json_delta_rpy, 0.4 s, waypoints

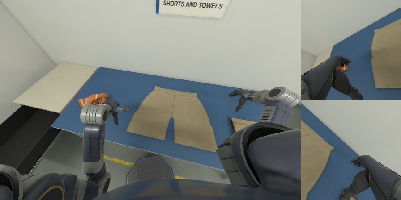R 386 -596 414, 0 0 -100, 97 -26 0, 96, tips 15 -12 123, 21 106 124, 4 106 125, -13 107 122, -28 104 102. L 407 135 431, 0 0 -100, -100 0 0, 96, tips 15 12 123, 21 -106 124, 4 -106 125, -13 -107 122, -28 -104 102. Base. Head -9 54. Camera 107 -14 951, 57 -9 -82, -15 -99 0

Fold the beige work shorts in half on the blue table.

{"right": {"position": {"x": -1.3, "y": -0.2, "z": 0.4}, "rotation": {"roll": -0.1, "pitch": -0.1, "yaw": 0.4}}, "left": {"position": {"x": -1.3, "y": -0.2, "z": 0.4}, "rotation": {"roll": 0.0, "pitch": -0.1, "yaw": 0.0}}, "base": {"forward": 66.9, "left": 46.9, "turn_left": 7.4}}
